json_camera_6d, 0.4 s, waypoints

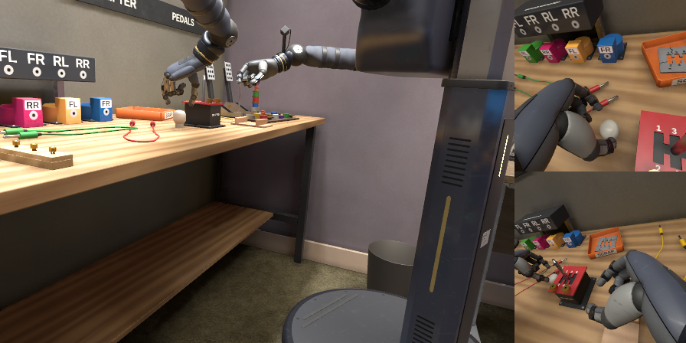R -35 -291 1197, -36 71 -61, -92 -15 37, 18, tips 15 24 124, 15 70 125, 7 43 74, -10 40 66, -22 40 59. L -214 -195 1023, -13 83 54, 98 2 20, 30, tips 15 -16 124, 15 -78 125, 6 -43 74, -10 -40 66, -21 -39 60. Base. Camera 882, 7 -97 -22
{"right": {"position": [-0.035, -0.291, 1.197], "rotation": [-0.172, -0.692, -0.701, -0.916, -0.149, 0.372], "gripper": 0.018, "thumb": [0.015, 0.024, 0.124], "index": [0.015, 0.070, 0.125], "middle": [0.007, 0.043, 0.074], "ring": [-0.010, 0.040, 0.066], "little": [-0.022, 0.040, 0.059]}, "left": {"position": [-0.214, -0.195, 1.023], "rotation": [-0.152, -0.553, 0.820, 0.980, 0.024, 0.197], "gripper": 0.030, "thumb": [0.015, -0.016, 0.124], "index": [0.015, -0.078, 0.125], "middle": [0.006, -0.043, 0.074], "ring": [-0.010, -0.040, 0.066], "little": [-0.021, -0.039, 0.060]}, "base": [0.000, 0.000, 0.000]}

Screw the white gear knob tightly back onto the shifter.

{"right": {"position": [-0.035, -0.291, 1.196], "rotation": [-0.171, -0.691, -0.702, -0.916, -0.150, 0.371], "gripper": 0.018, "thumb": [0.015, 0.024, 0.124], "index": [0.015, 0.070, 0.125], "middle": [0.007, 0.043, 0.074], "ring": [-0.010, 0.040, 0.066], "little": [-0.022, 0.040, 0.059]}, "left": {"position": [-0.215, -0.158, 1.033], "rotation": [-0.151, -0.553, 0.819, 0.980, 0.024, 0.197], "gripper": 0.030, "thumb": [0.015, -0.016, 0.124], "index": [0.015, -0.078, 0.125], "middle": [0.006, -0.043, 0.074], "ring": [-0.010, -0.040, 0.066], "little": [-0.021, -0.039, 0.060]}, "base": [0.000, 0.000, 0.000]}
